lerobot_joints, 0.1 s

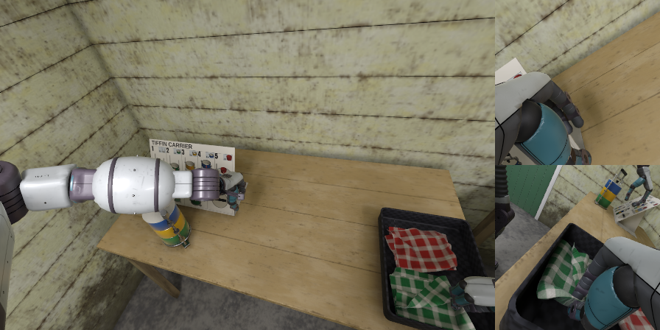R joints 89 79 -118 92 146 -50 -111, 462 -472 35, 1 14 -99, 9 99 14, 0, tips 22 48 152, 25 68 154, 9 56 79. L joints 103 54 -115 116 39 -57 83, 655 202 167, -1 0 -100, -100 2 1, 36, tips 21 -30 153, 30 -86 155, 6 -86 154. Torso joints 543. Base. Camera 176 -51 858, 67 26 -70, 22 -96 -15
{"right_j1.pos": 89.0, "right_j2.pos": 78.8, "right_j3.pos": -117.5, "right_j4.pos": 92.0, "right_j5.pos": 145.5, "right_j6.pos": -49.5, "right_j7.pos": -110.8, "right_grip.pos": 0, "right_thumb_x.pos": 22.5, "right_thumb_y.pos": 47.7, "right_thumb_z.pos": 151.9, "right_index_x.pos": 25.1, "right_index_y.pos": 67.5, "right_index_z.pos": 154.0, "right_middle_x.pos": 8.6, "right_middle_y.pos": 56.0, "right_middle_z.pos": 78.9, "left_j1.pos": 103.5, "left_j2.pos": 53.6, "left_j3.pos": -115.4, "left_j4.pos": 116.3, "left_j5.pos": 39.1, "left_j6.pos": -56.6, "left_j7.pos": 82.6, "left_grip.pos": 30, "left_thumb_x.pos": 21.1, "left_thumb_y.pos": -29.8, "left_thumb_z.pos": 153.5, "left_index_x.pos": 29.8, "left_index_y.pos": -85.9, "left_index_z.pos": 154.8, "left_middle_x.pos": 6.0, "left_middle_y.pos": -85.5, "left_middle_z.pos": 154.3, "t1.pos": 542.7, "forward.pos": 0.0, "left.pos": 0.0, "turn_left.pos": 0.0}

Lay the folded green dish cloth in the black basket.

{"right_j1.pos": 89.3, "right_j2.pos": 79.0, "right_j3.pos": -117.6, "right_j4.pos": 92.1, "right_j5.pos": 144.9, "right_j6.pos": -49.7, "right_j7.pos": -110.2, "right_grip.pos": 0, "right_thumb_x.pos": 24.5, "right_thumb_y.pos": 72.2, "right_thumb_z.pos": 141.4, "right_index_x.pos": 29.1, "right_index_y.pos": 44.0, "right_index_z.pos": 142.0, "right_middle_x.pos": 8.6, "right_middle_y.pos": 56.5, "right_middle_z.pos": 81.4, "left_j1.pos": 103.5, "left_j2.pos": 53.6, "left_j3.pos": -115.4, "left_j4.pos": 116.3, "left_j5.pos": 39.1, "left_j6.pos": -56.6, "left_j7.pos": 82.6, "left_grip.pos": 30, "left_thumb_x.pos": 21.5, "left_thumb_y.pos": -29.0, "left_thumb_z.pos": 153.5, "left_index_x.pos": 29.8, "left_index_y.pos": -86.2, "left_index_z.pos": 154.7, "left_middle_x.pos": 6.0, "left_middle_y.pos": -85.5, "left_middle_z.pos": 154.3, "t1.pos": 542.7, "forward.pos": 0.0, "left.pos": 0.0, "turn_left.pos": 0.0}
